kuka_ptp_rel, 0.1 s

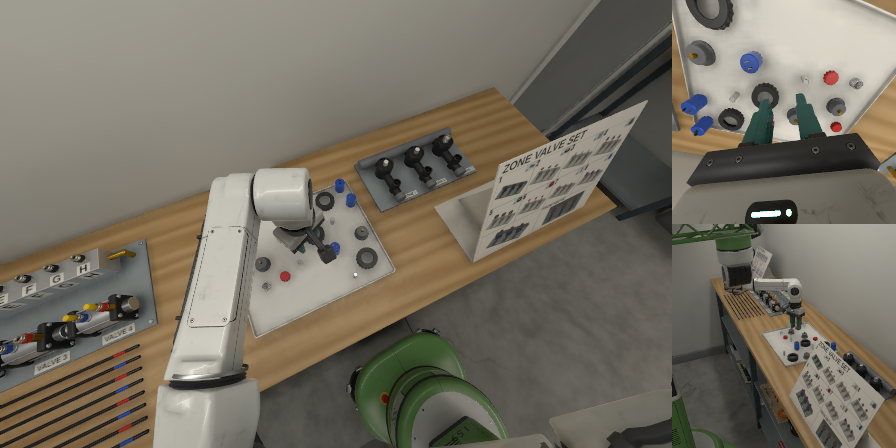R joints -86 66 102 109 -63 -87 -50, 670 155 117, 0 0 -100, -39 92 0, 34. Torso joints 593. Base. Head -28 68. Camera 492 168 629, 33 -18 -93, -47 -88 0

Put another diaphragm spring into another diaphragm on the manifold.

PTP_REL {A1 -2.00, A2 1.38, A3 0.55, A4 -1.71, A5 -1.26, A6 1.69, A7 3.43}
